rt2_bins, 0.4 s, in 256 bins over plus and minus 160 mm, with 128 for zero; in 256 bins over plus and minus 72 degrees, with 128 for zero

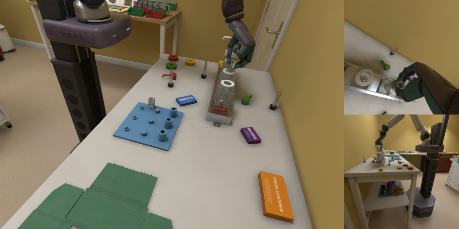R 630 -28 1030, -17 -5 -98, 96 -22 -16, 17, tips 15 31 125, 24 62 125, 6 64 126, -10 42 58, -21 41 52. Base. Camera 582 -708 1289, -18 76 -63, 96 28 7

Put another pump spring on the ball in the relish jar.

0 123 128 120 133 115 128 248 128 128 128 128 128 128 128 128 128 128 128 128 128 128 128 128 128 128
